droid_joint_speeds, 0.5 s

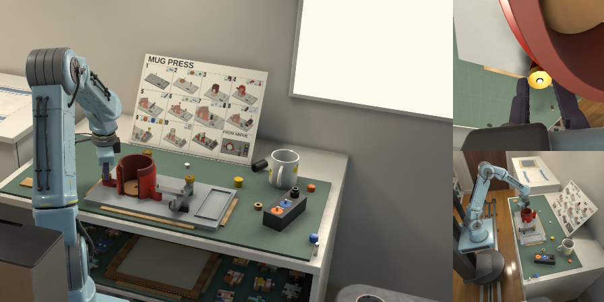R joints -29 25 -20 110 -3 55 49, 508 112 922, 0 0 -100, -87 -50 -1, 27. Torso joints 442. Base. Camera -823 -572 1762, 86 22 -46, 27 -96 5

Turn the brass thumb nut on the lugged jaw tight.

[-0.36, 0.08, -0.55, 0.03, 0.31, 0.05, 1.66, 0.73, 0.000, 0.000, 0.000, 0.000]
